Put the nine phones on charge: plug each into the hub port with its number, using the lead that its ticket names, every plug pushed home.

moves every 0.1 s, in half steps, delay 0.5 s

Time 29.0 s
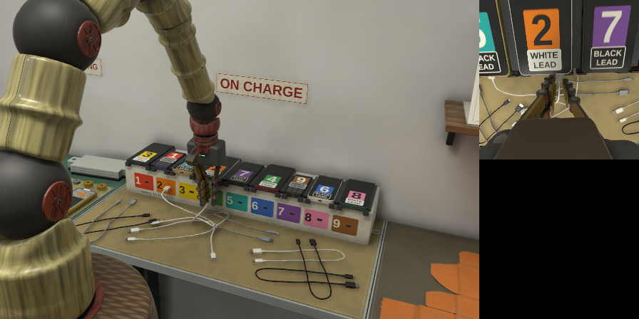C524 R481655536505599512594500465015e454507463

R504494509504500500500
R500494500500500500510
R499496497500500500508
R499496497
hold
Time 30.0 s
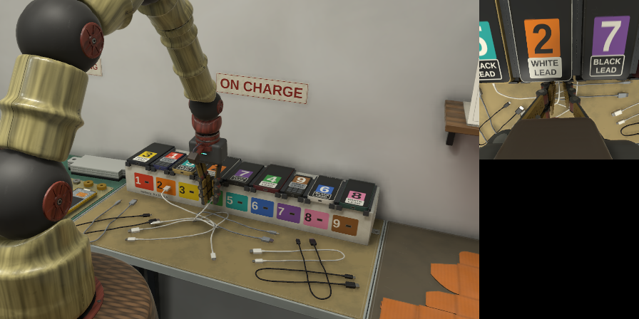C524 R482655538505599511594500465020e455508464

R481466476500492500500
R470472475500480500500
R460482474500456500500
R454486476500434500505
R450490475500424500500
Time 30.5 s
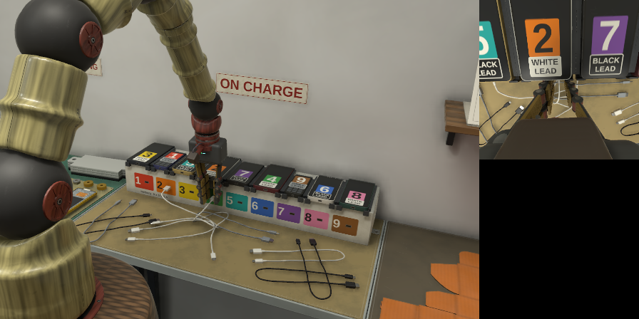C524 R482653537505599512594500465023e454506461

R450492475500422500500
R450494475500420500500
R450496475499420502500
R449498477499420502500
R449498477500420500500
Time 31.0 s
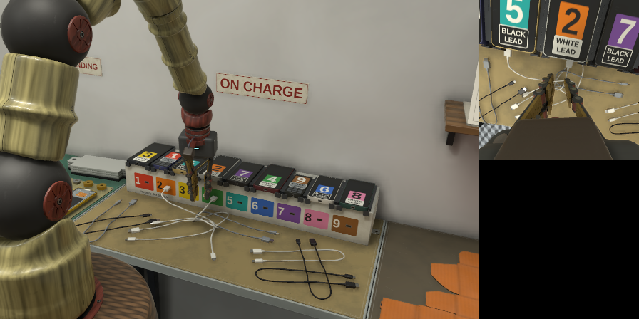C524 R473648531501599513600499499023e450500456

R449502477500420500500
R448504475500420500500
R450508475499420502500
R451508476499420502500
R453512477500420500500
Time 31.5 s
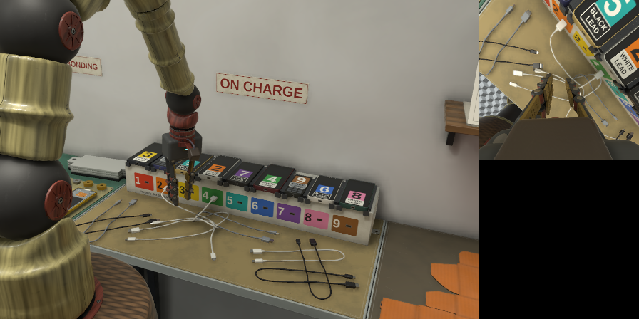C524 R460648525493599510578499562028e445498454

R453514477500422500500
R458514477500428500500
R463512480499440502500
R473510483499460502500
R480508487500478500500
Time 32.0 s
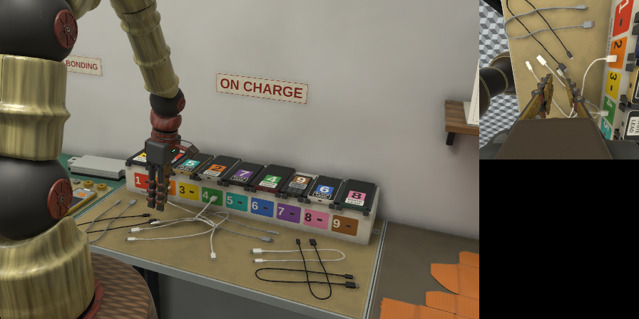C524 R447650520489599503520499598028e441499454

R489502492
R496498495502498501500
R499496497
hold
Re503498524
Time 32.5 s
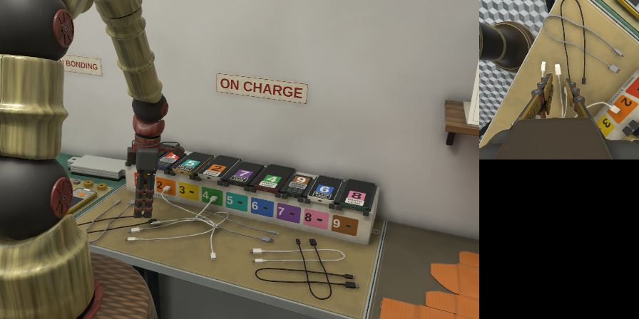C524 R437654516489599497470500595028e436501456

R501498498
hold
hold
hold
R502496496
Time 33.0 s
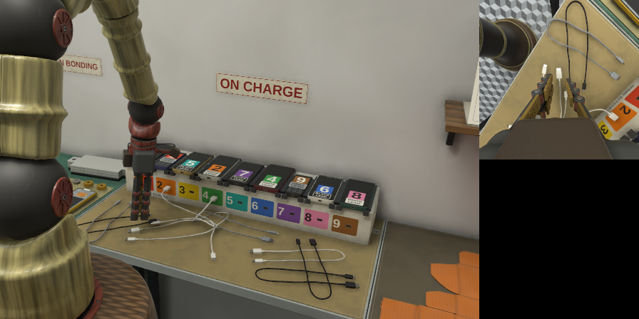C524 R436654515489599497468499595028e436500456

R503496495
hold
hold
hold
R504514500500498500500
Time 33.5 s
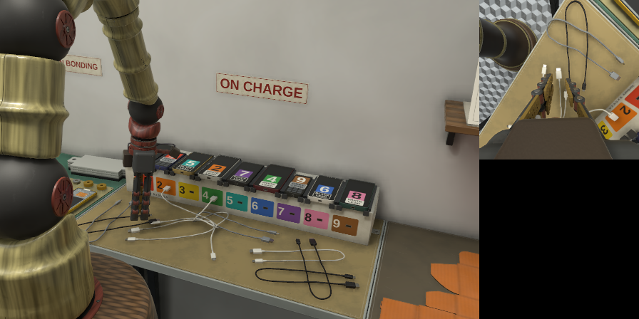C524 R436655515489599497468499595028e436500457

R508532502500496500500
R509548500500494500500
R508550502500494500500
R505536498
R504518497
hold
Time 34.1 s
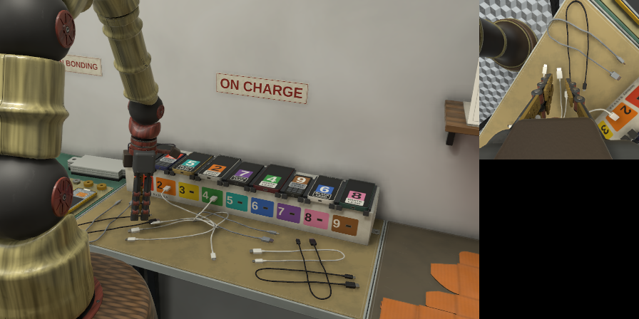C524 R437656515489599497467499595028e437502459

hold
R501500498
R501500498500500500472
hold
hold
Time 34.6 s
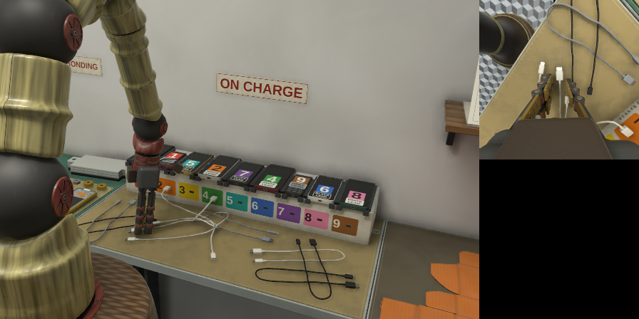C524 R438666516489599496464500593028e438508464

hold
hold
hold
hold
hold
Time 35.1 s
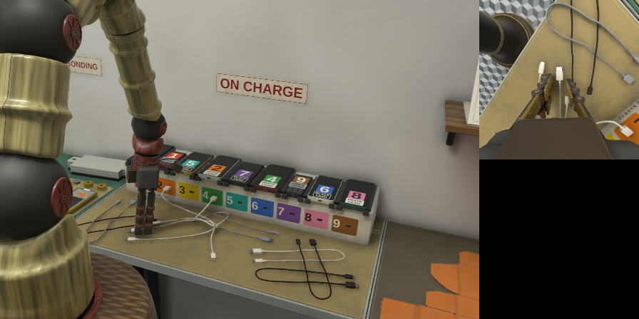C524 R438666516490599496465500594028e437508464

hold
hold
hold
hold
R504482500502508501500
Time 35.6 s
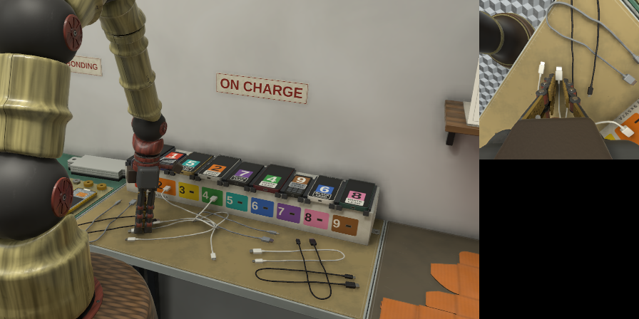C524 R438666516489599496465500594015e437508464

R509466505502522501500
R513452509502544501500
R515454510499562502500
R516456513500574500500
R518458517500578500500
R522462518500578500500
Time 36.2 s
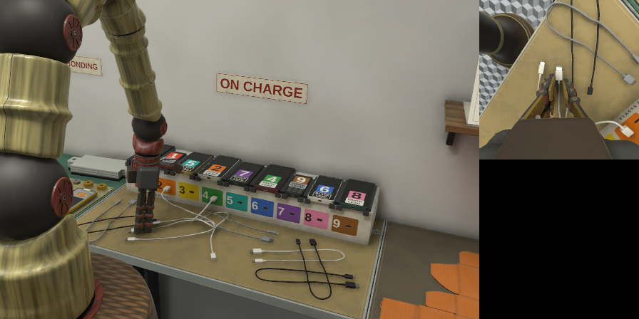C524 R438664516489599497468499595015e438506462

R527464521500576500500
R530470525500576500500
R532478526500576500500
R533484527500576500500
R537488529500578500500
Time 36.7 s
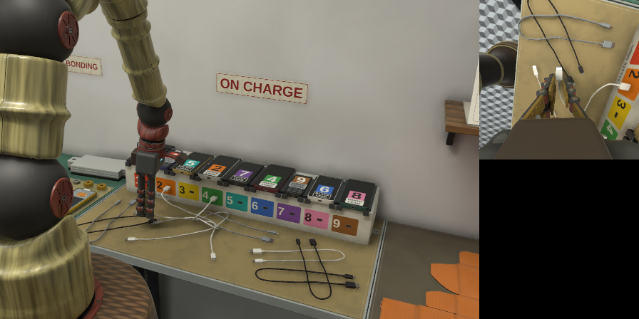C524 R442654519489599504524499597015e439499456

R537492529500578500500
R536496530500578500500
R534500530500576500500
R534504530501576498500
R533508527501578498500
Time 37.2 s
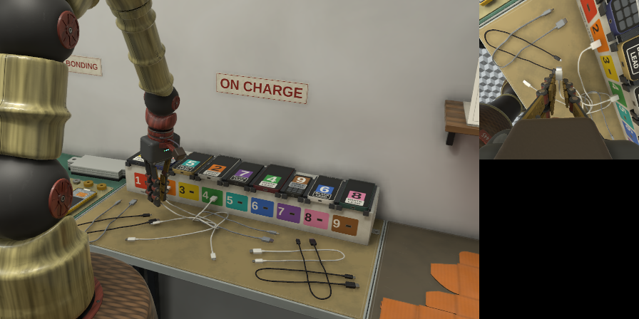C524 R449648526493599510578499562015e441498456

R531514528503574499500
R525522525502556501500
R518528521500534500500
R512520511500516500500
R504508505
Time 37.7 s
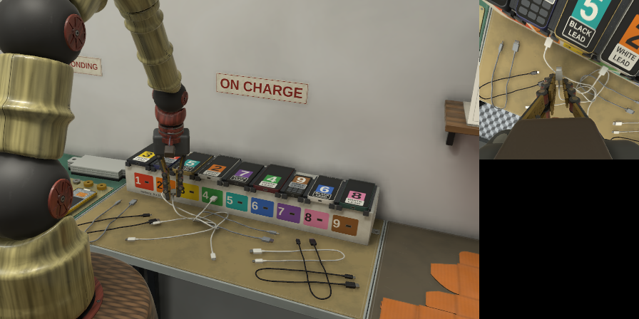C524 R458649534500599512600499500015e443501460

hold
R500496496
hold
hold
hold
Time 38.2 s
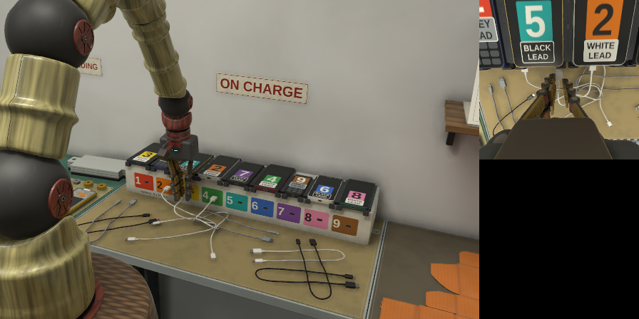C524 R463655540505599511594500465015e445506465

hold
R502498505
R504498514
R506498519503502499500
R508494520
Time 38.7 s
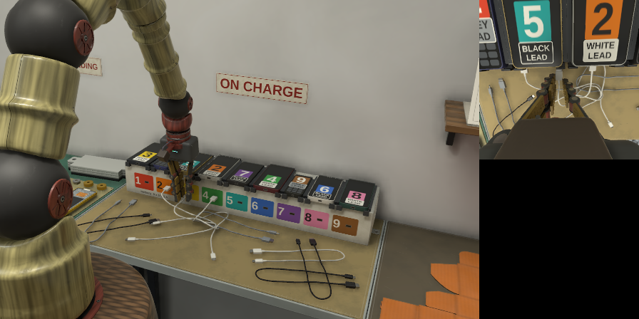C524 R463655540505599512594500465015e444506465

R511492522505500498500
R512490529
R513490527
hold
R509492521508500498500
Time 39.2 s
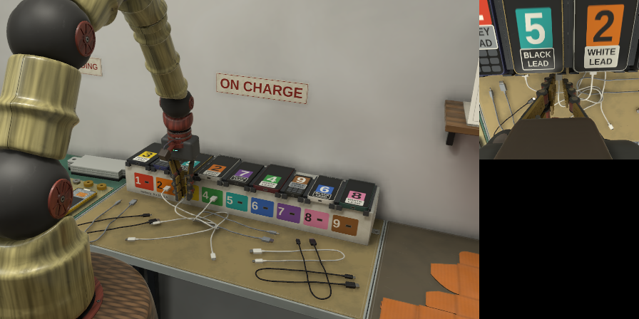C524 R464655543505599512594500465015e445507466

hold
hold
R504494509504500500500
R500496500502500501510
R501496498500500500508
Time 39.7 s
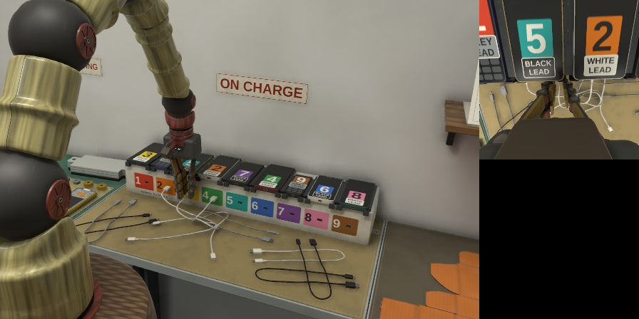C524 R464655544505599511594500465015e445509468

hold
hold
R499494493
hold
R500494496
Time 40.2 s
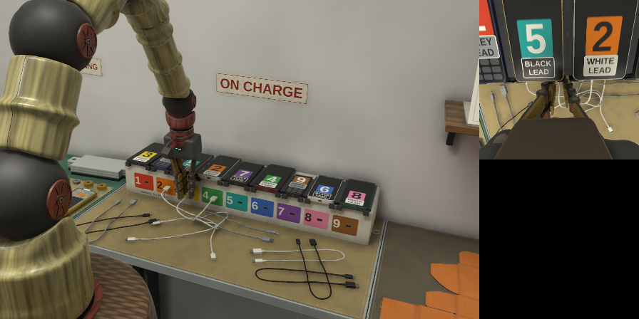C524 R464655545504599511594500465016e445509468

R498482490
R492468482
R471462478
R446468483
R409478501
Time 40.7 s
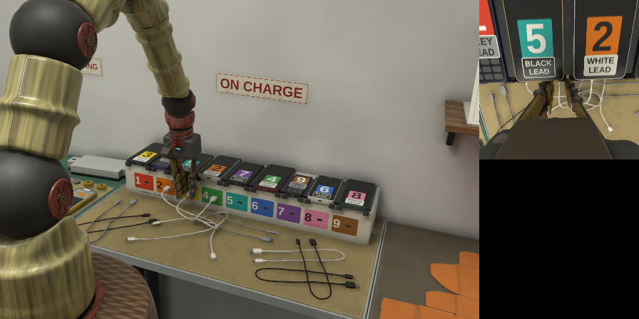C524 R464655544505599511594500465023e445508467

R380488522500500500505
R365508532
R368522534
R396530526
R424526516
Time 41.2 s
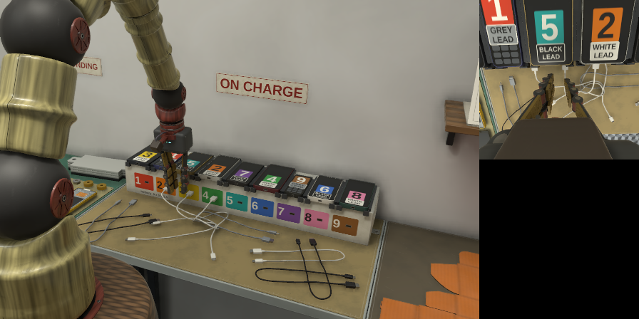C524 R454648541505599512594500465023e439502463

R460516506
R485506499
R499498497
hold
hold
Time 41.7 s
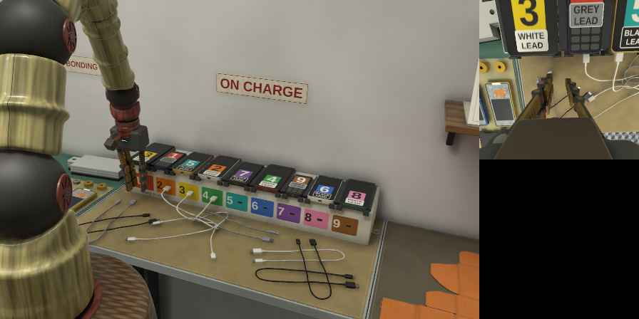C524 R425653549506599511594499465028e424508469

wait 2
R500512496502496501500
R498530490502492501500
R499548486500488500500
R498550487500488500500
R499538493
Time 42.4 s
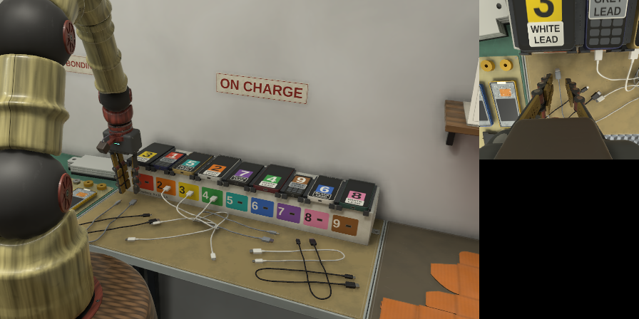C524 R422654549505599512594500465028e423508469

R499518497
R501502498
hold
hold
R502500496500500500472
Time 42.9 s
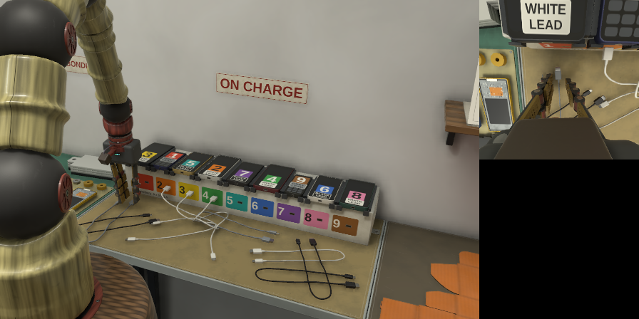C524 R422664547504599512596500473028e423514473

hold
hold
hold
hold
hold
hold
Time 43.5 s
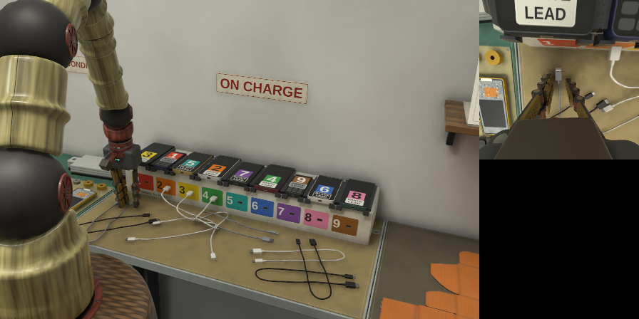C524 R422665548503599513596500473028e423514473

hold
hold
hold
hold
hold
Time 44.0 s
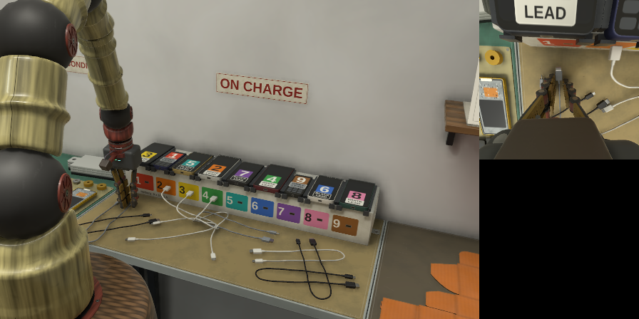C524 R422666548503599513596500473015e423515473

R503482499
R507466504500502500500
R515442515500510500500
R521434520500516500500
R524450527500512500500
R523480526500506500500
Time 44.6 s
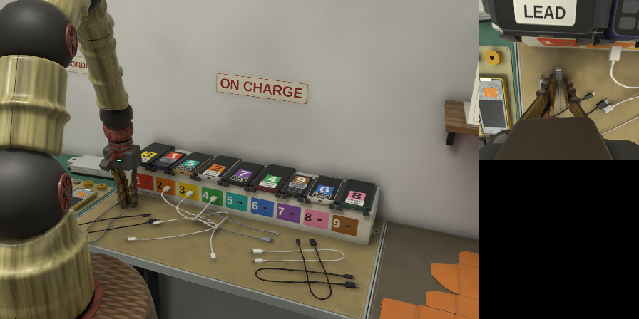C524 R422665547503599512596500473015e423514473

R516500517
R509498509
hold
hold
hold
